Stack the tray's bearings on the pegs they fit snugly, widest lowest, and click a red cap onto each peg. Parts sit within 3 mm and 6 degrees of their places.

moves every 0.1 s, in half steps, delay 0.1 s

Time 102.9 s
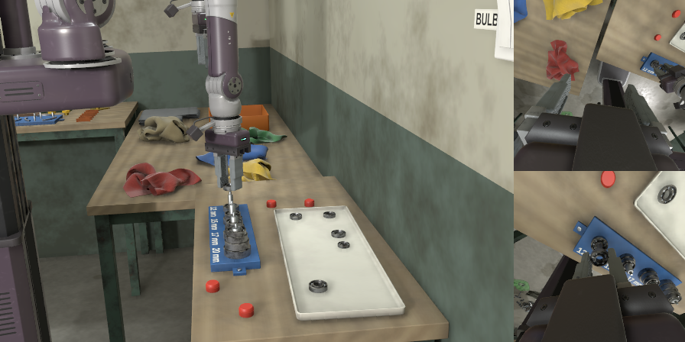C517 R480602561500600500578500437030e474475556 L466540626500600500526500404094e425429606

R497510497
R496520498
R499520498
R499516498
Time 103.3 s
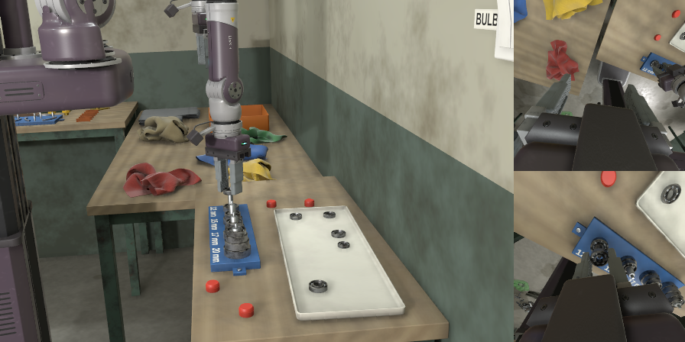C517 R480605561500600500578500437030e475477556 L466540626500600500526500404094e425429606

R499512498
R497512497
hold
hold
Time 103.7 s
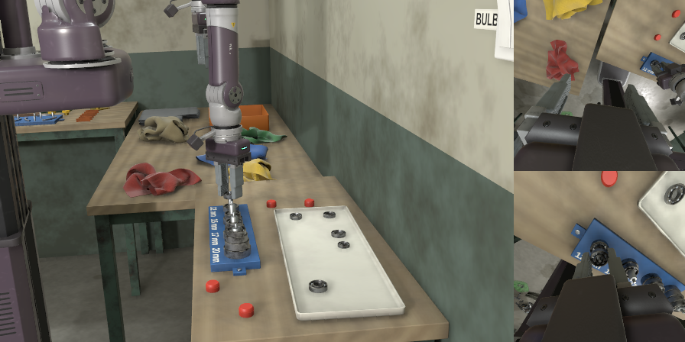C517 R480607561500600500578500437030e475480556 L466540626500600500526500404094e425429606

R497508497500500500510
R497508497500500500506
R500500497
R500482500
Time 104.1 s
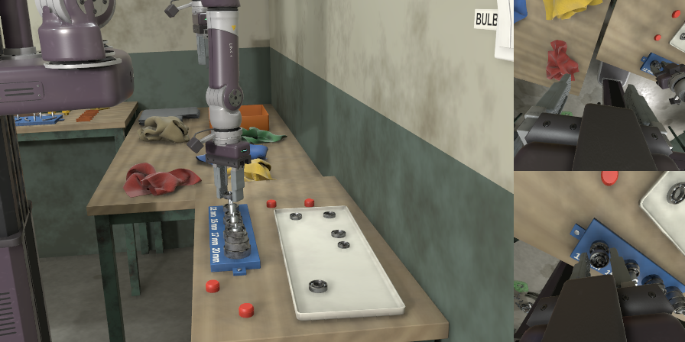C517 R480608561500600500578500437036e475481557 L466540626500600500526500404094e425429606

R500470500
R499478498
hold
hold
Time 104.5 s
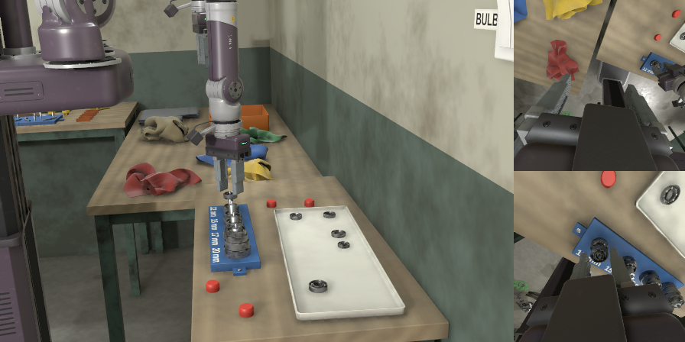C517 R480604561500600500578500437036e475477556 L466540626500600500526500404094e425429606

hold
R499500498500500500483
R497498497
R497498497
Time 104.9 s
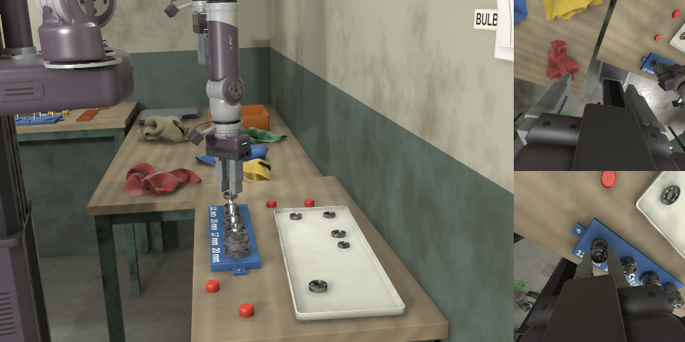C517 R481604561500600500578500437019e475477556 L466540626500600500526500404094e425429606

hold
R499504498
R499512498
R499522498
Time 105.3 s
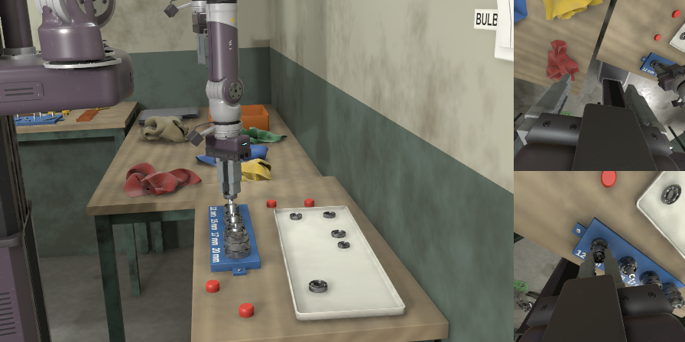C517 R480605561500600500578500437019e475478556 L466540626500600500526500404094e425429606

R499532498
R499538498
R499534498
R499526498
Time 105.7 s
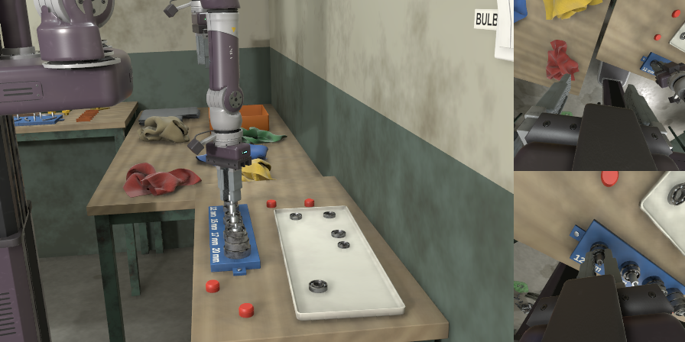C517 R480610561500600500578500437019e475482557 L466540626500600500526500404094e425429606

hold
R500500500
hold
hold
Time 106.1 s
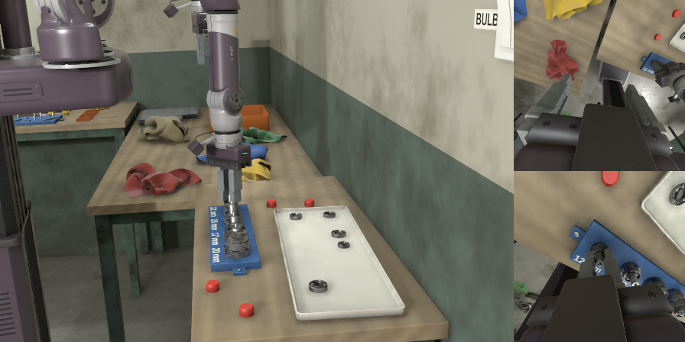C517 R481610561500600500578500437019e475483557 L466540626500600500526500404094e425429606

hold
hold
R502458487500500500521
R509422471
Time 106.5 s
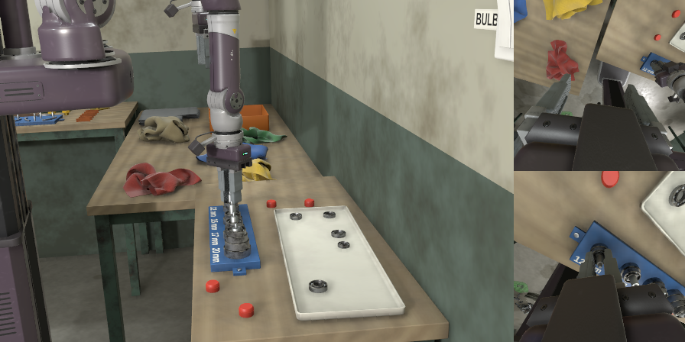C517 R481609561500600500578500437019e475483557 L466540626500600500526500404094e425429606

R521430445
R532458417
R539480404500500500500
R542494401
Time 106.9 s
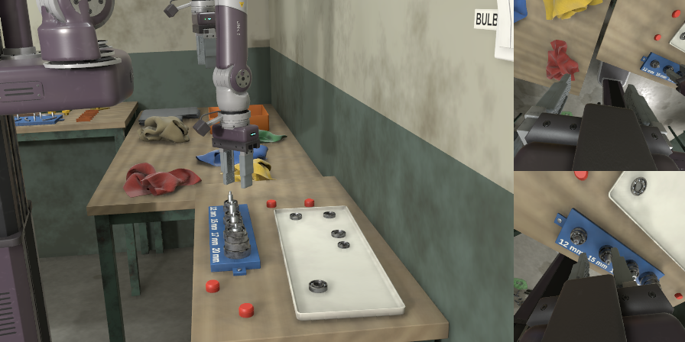C517 R486596547500600500578500437040e480470546 L466540626500600500526500404094e425429606

R540502402
R539508404
R539512404
R537514402
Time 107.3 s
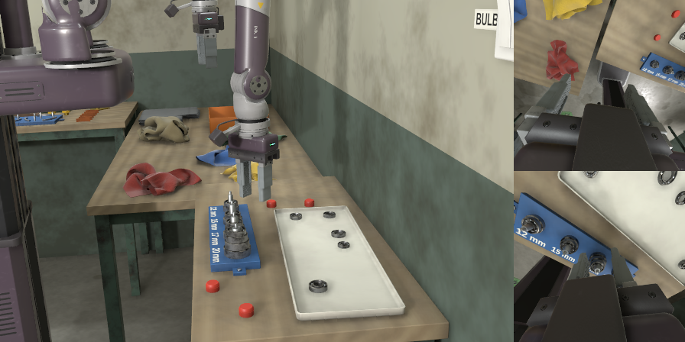C517 R496598526500600501578500437040e490470527 L466540626500600500526500404094e425429606

R539518404
R539520404
R540520405
R540520405
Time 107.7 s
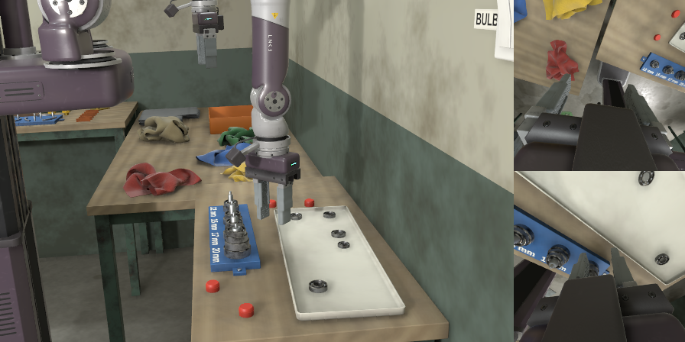C517 R504602505500600500578500437040e497475507 L466540626500600500526500404094e425429606

R543522405e499530419 Le501498502
R543522405e495534423 Le503498500
R540522405
R537524408
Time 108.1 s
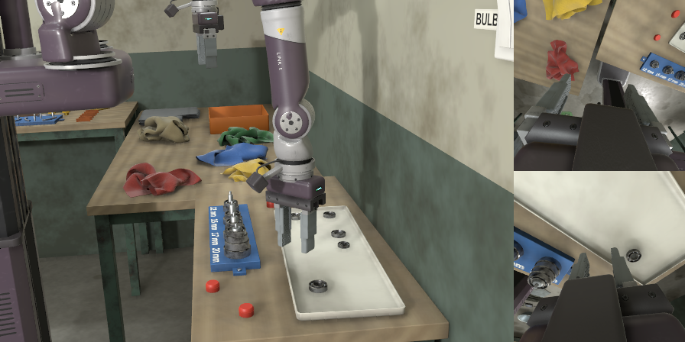C517 R513608484500600501578501437040e498482490 L466540626500600500526500404094e425429606

R530520421
R523514438
R513506466
R504500489
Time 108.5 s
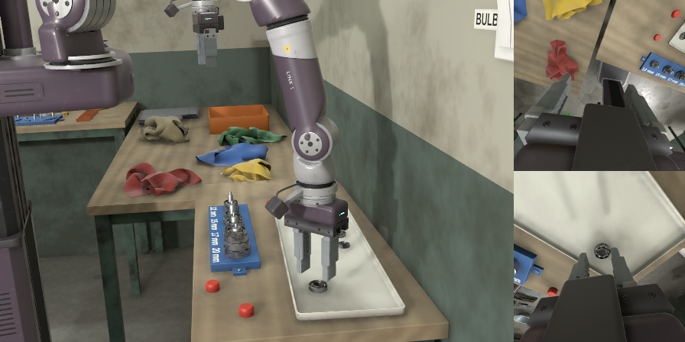C517 R520612469500600501578501437040e497489478 L466540625500600500526500404094e425429606

hold
hold
hold
hold
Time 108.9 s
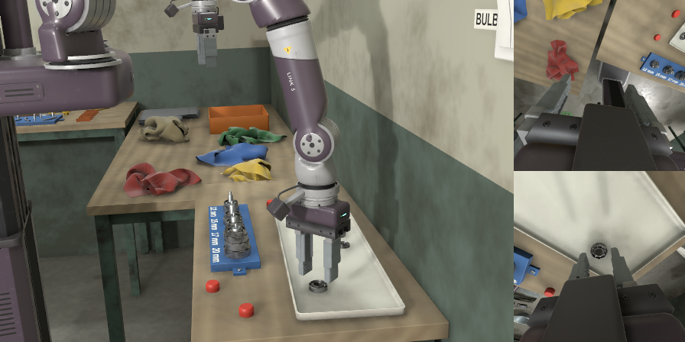C517 R520612468500600500578500437040e497490477 L466540626500600500526500404094e425429606

hold
R497496503
hold
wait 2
R498514501
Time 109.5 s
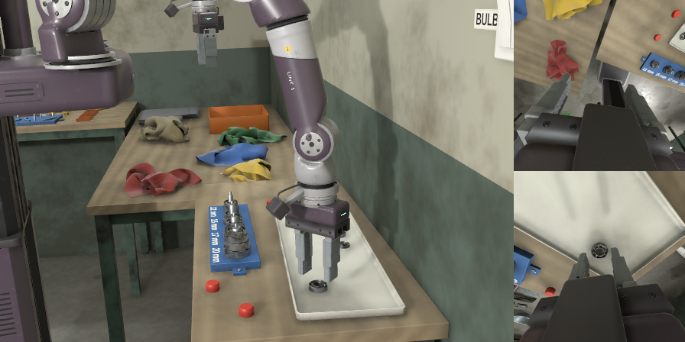C517 R520612469500600500578500437040e497490477 L466540626500600500526500404094e425429606

R498528501
R498526501
R500516500
R497506500
